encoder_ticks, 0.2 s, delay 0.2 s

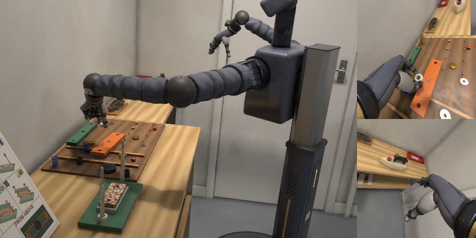R joints 90 65 -61 107 -106 88 -142, 539 -324 279, 0 0 -100, 100 1 0, 96, tips 15 -12 123, 21 106 124, 4 106 125, -13 107 122, -28 104 102. L joints 66 91 -72 81 125 -60 -31, 468 530 114, -8 -29 -95, -96 27 0, 10, tips 16 -28 125, 15 -63 126, 6 -44 66, -10 -42 59, -21 -40 53. Torso joints 673. Base. Camera -587 1397 621, 59 -74 -33, -77 -64 6
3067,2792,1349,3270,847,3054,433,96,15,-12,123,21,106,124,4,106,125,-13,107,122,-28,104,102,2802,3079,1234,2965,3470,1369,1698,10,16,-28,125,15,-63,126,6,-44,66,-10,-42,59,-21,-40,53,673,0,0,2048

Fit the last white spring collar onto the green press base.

3067,2792,1349,3270,847,3054,433,96,15,-12,123,21,106,124,4,106,125,-13,107,122,-28,104,102,2841,3243,1200,3028,3525,1339,1688,0,16,-35,124,16,-57,124,6,-44,66,-10,-42,58,-21,-41,53,673,0,0,2048
